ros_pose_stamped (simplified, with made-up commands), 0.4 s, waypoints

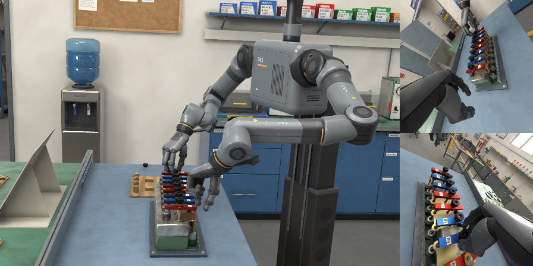R 431 -123 178, 0 -2 -100, 91 42 -1, 25, tips 17 26 123, 25 67 124, 6 67 125, -13 41 62. L 538 300 217, 17 4 -98, -25 97 0, 13, tips 16 -26 123, 25 -67 125, 6 -43 74, -13 -40 67. Base. Camera 1129 1417 719, -44 -87 -23, -89 45 5
right_pose: {position: {x: 0.4309, y: -0.1234, z: 0.1784}, orientation: {x: 0.536, y: 0.844, z: -0.007, w: 0.005}}
right_gripper: {position: 0.0248}
right_thumb: {thumb_x: 0.0166, thumb_y: 0.0260, thumb_z: 0.1235}
right_index: {index_x: 0.0254, index_y: 0.0672, index_z: 0.1244}
right_middle: {middle_x: 0.0056, middle_y: 0.0674, middle_z: 0.1246}
right_ring: {ring_x: -0.0133, ring_y: 0.0411, ring_z: 0.0625}
left_pose: {position: {x: 0.5383, y: 0.2997, z: 0.2169}, orientation: {x: -0.126, y: 0.988, z: 0.010, w: 0.088}}
left_gripper: {position: 0.0126}
left_thumb: {thumb_x: 0.0163, thumb_y: -0.0261, thumb_z: 0.1235}
left_index: {index_x: 0.0253, index_y: -0.0670, index_z: 0.1247}
left_middle: {middle_x: 0.0056, middle_y: -0.0433, middle_z: 0.0743}
left_ring: {ring_x: -0.0131, ring_y: -0.0401, ring_z: 0.0665}
base: {forward: 0.0000, left: 0.0000, turn_left: 0.000}

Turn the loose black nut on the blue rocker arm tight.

right_pose: {position: {x: 0.4323, y: -0.1258, z: 0.1789}, orientation: {x: 0.183, y: 0.983, z: -0.003, w: 0.001}}
right_gripper: {position: 0.0247}
right_thumb: {thumb_x: 0.0168, thumb_y: 0.0260, thumb_z: 0.1234}
right_index: {index_x: 0.0253, index_y: 0.0673, index_z: 0.1243}
right_middle: {middle_x: 0.0056, middle_y: 0.0675, middle_z: 0.1245}
right_ring: {ring_x: -0.0133, ring_y: 0.0404, ring_z: 0.0660}
left_pose: {position: {x: 0.5385, y: 0.2998, z: 0.2168}, orientation: {x: -0.126, y: 0.988, z: 0.010, w: 0.087}}
left_gripper: {position: 0.0129}
left_thumb: {thumb_x: 0.0164, thumb_y: -0.0261, thumb_z: 0.1235}
left_index: {index_x: 0.0252, index_y: -0.0666, index_z: 0.1247}
left_middle: {middle_x: 0.0056, middle_y: -0.0433, middle_z: 0.0745}
left_ring: {ring_x: -0.0132, ring_y: -0.0404, ring_z: 0.0662}
